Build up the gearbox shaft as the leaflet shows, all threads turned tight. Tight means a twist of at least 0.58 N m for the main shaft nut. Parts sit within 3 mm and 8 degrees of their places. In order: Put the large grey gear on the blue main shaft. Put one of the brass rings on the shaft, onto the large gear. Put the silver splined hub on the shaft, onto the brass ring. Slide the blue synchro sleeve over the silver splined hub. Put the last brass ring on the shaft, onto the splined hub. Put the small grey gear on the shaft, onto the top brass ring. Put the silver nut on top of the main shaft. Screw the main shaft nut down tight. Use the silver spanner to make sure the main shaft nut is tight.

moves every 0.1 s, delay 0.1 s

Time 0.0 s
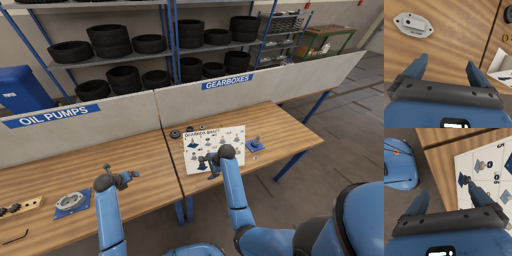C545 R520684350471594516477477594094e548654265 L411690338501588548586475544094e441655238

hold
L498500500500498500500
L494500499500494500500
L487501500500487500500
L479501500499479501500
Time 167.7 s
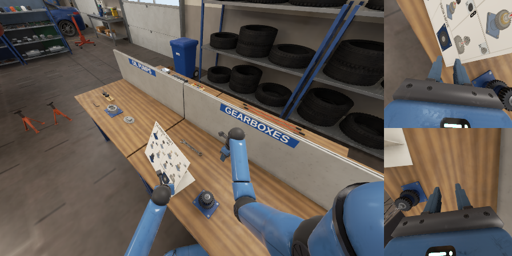C545 R547684371494600507573500568036e550647289 L461701333491584554599500517029e441655225

R484492513497492496500 L492504502
R490496508498496498500
R496499503499498499500
R499499501 L501499499501500500500
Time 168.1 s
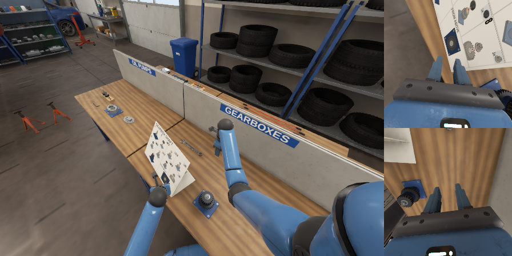C545 R540681376500600500564500577036e546641299 L456703334488582555598500522029e441655224

hold
hold
hold
B502502500
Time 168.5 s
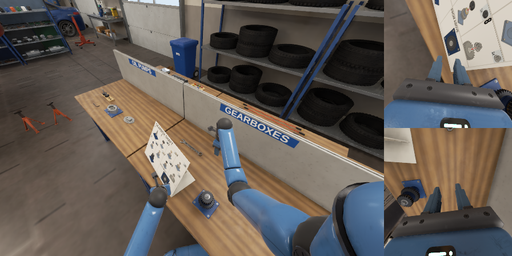C545 R539680377500600500564500577036e546641300 L456703334488582556598500522029e441655224

B507505499
B512509498
B517513498
B521517497
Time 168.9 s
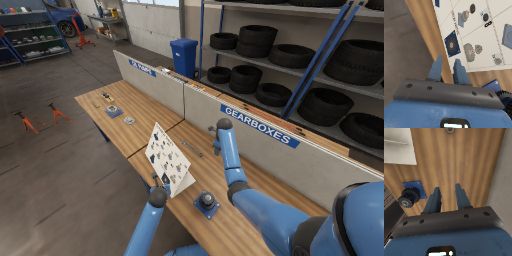C545 R539680377500600500564500577036e544641301 L456703334488582556598500522029e439655226

B525519496
B528522496
B530524496
B532525495
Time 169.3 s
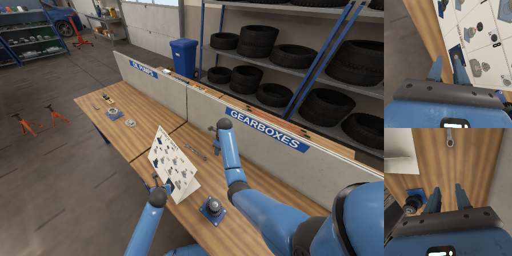C545 R539681377500600500564500577036e546641300 L456703334488582556598500522029e441655224

B534526495
R500500500 B536528495
B536528495
B536528495
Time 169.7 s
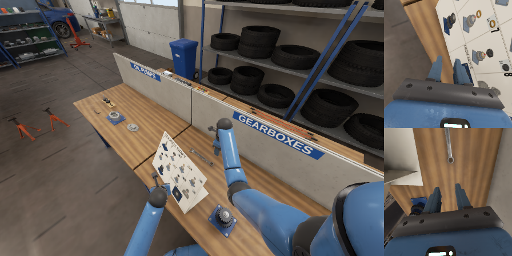C545 R539680377500600500564500577036e545641300 L456703334488582556598500522029e441655224

B535527496
B533526496
B531524495
B528522495
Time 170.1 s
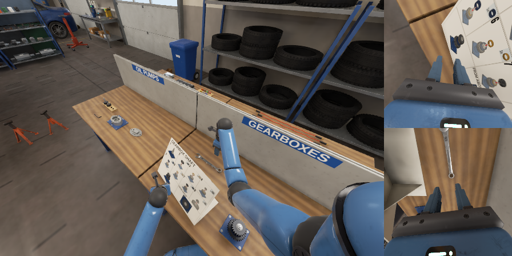C545 R540681377500600500564500577036e546641299 L457703334488582556598500522029e442655224

B525519496
B521516498
B517513498
B513510498
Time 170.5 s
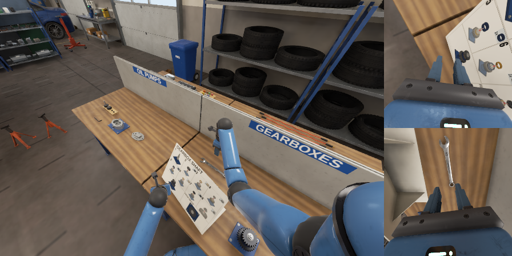C545 R540681377500600500564500577036e546641299 L457703334488582556598500522029e442655224

B508507499
hold
hold
hold
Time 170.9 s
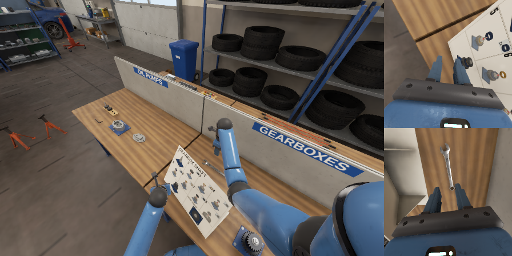C545 R540681376500600500564500577036e546641299 L457703333488582556598500522029e442655223

hold
hold
hold
hold
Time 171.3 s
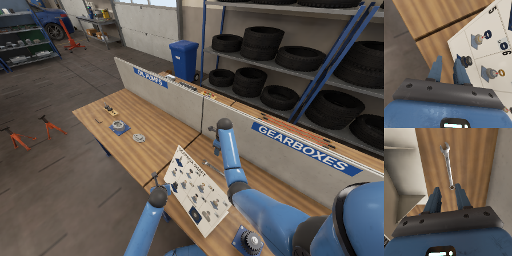C545 R539680377500600500564500577036e545641300 L456703334488582556598500522029e440655224

hold
hold
hold
R501505499
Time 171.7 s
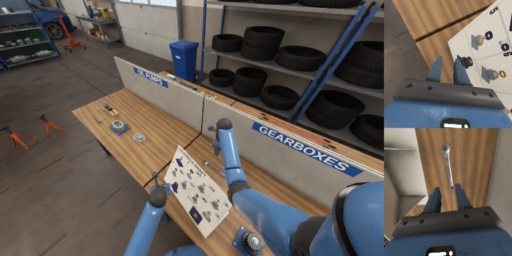C545 R539681377500600500564500577036e546641299 L456703334488582556598500522029e441655224

R500512500
R500523501
R501533501
R502541500
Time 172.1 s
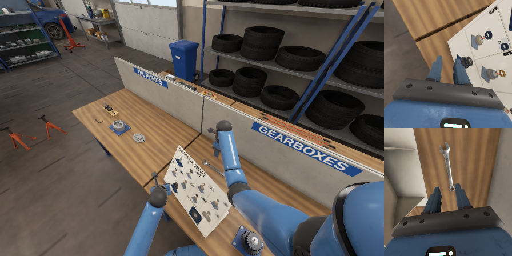C545 R539686377500600500564500577036e546642299 L456703334488582556598500522029e441655224

R502544500
R502546500
R502546500
R502542500
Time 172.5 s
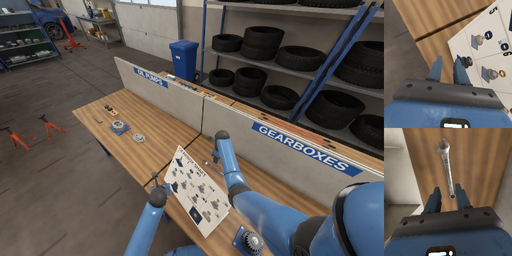C545 R540706377500600499564500577036e546642298 L456703334488582556598500522029e441655224

R501536500
R500525500
R500514500
R500506500
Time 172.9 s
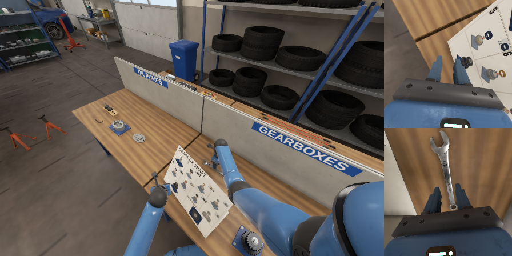C545 R541722377500600499564500577036e546640301 L456703334488582556598500522029e441655224

hold
hold
R500499500
hold
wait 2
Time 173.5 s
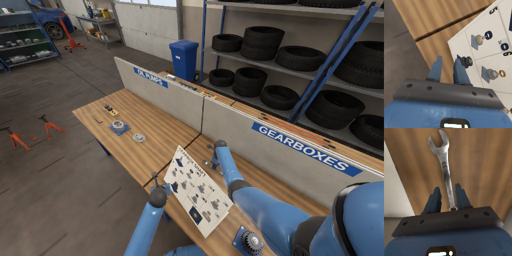C545 R541723377500600500564500577036e546640301 L456703334488582556598500522029e441655224

R500506500
R500514500
R500521501
R500524501
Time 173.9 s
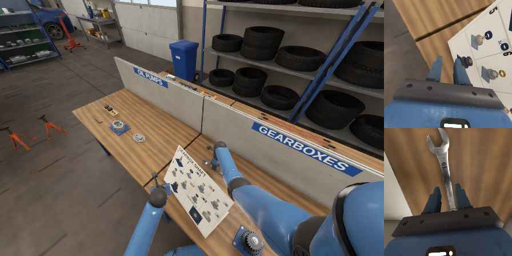C545 R541728377500600500564500577036e546639303 L456703334488582556598500522029e441655224

R500519500
R500510500501501500500
hold
hold
